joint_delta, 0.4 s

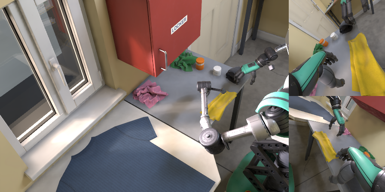R joints 56 90 -76 138 63 -28 19, 361 -180 845, 0 18 -98, 78 61 11, 68, tips 15 7 124, 21 89 125, 4 90 125, -13 91 122, -28 92 108. L joints 62 41 -66 104 67 -57 -14, 498 40 838, 9 3 -100, -38 92 -1, 67, tips 15 -8 125, 21 -89 125, 4 -91 125, -12 -90 122, -28 -91 108. Torso joints 233. Base. Camera -88 1105 2169, 48 -48 -73, -77 -63 -9

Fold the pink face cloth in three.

R531477541471578454597494t500506500i500497500m500498500r500496500l500497501 L530448501390445518471494t500494500i500506500m500506500r500506500l500504501 B500500500
